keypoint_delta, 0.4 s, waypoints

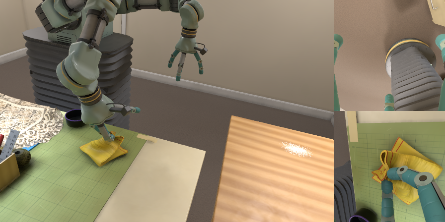R -123 465 623, 26 94 24, -68 35 -64, 70, tips 0 -113 127, 8 0 143, -9 1 144. L 111 396 1026, 0 100 0, -30 0 -96, 142, tips 0 82 147, 71 -41 147, -71 -41 147. Camera 1273, 5 50 86, 99 -10 0

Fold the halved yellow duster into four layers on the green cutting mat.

R473504478505488505530492528i490499496m510498495 L500500500499500500499500500
